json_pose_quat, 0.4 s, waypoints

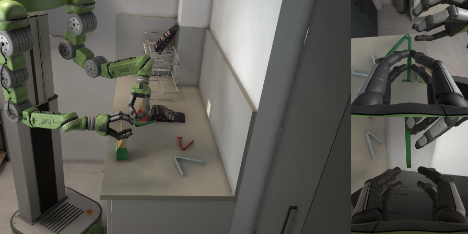R 547 -29 260, 77 63 -10, 1 13 99, 35, tips 18 -25 147, 18 25 147, -18 25 147, -18 -25 146. L 526 64 266, 26 -57 -78, -89 -45 3, 0, tips 18 6 146, 18 -7 146, -18 -11 146, -18 11 146. Base. Camera 1336 -1136 1086, -40 78 -49, 86 50 9
{"right": {"position": [0.547, -0.029, 0.260], "rotation": [0.316, 0.284, 0.684, 0.593], "gripper": 0.035, "thumb": [0.018, -0.025, 0.147], "index": [0.018, 0.025, 0.147], "middle": [-0.018, 0.025, 0.147], "ring": [-0.018, -0.025, 0.146]}, "left": {"position": [0.526, 0.064, 0.266], "rotation": [0.186, 0.806, -0.489, 0.276], "gripper": 0.000, "thumb": [0.018, 0.006, 0.146], "index": [0.018, -0.007, 0.146], "middle": [-0.018, -0.011, 0.146], "ring": [-0.018, 0.011, 0.146]}, "base": [0.000, 0.000, 0.000]}

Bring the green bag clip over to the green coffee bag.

{"right": {"position": [0.554, -0.021, 0.259], "rotation": [0.317, 0.284, 0.683, 0.593], "gripper": 0.026, "thumb": [0.018, -0.020, 0.147], "index": [0.018, 0.020, 0.147], "middle": [-0.018, 0.020, 0.147], "ring": [-0.018, -0.021, 0.146]}, "left": {"position": [0.526, 0.065, 0.266], "thumb": [0.018, 0.004, 0.145], "index": [0.018, -0.003, 0.144], "middle": [-0.018, -0.007, 0.144], "ring": [-0.018, 0.006, 0.145]}, "base": [0.000, -0.001, 0.000]}
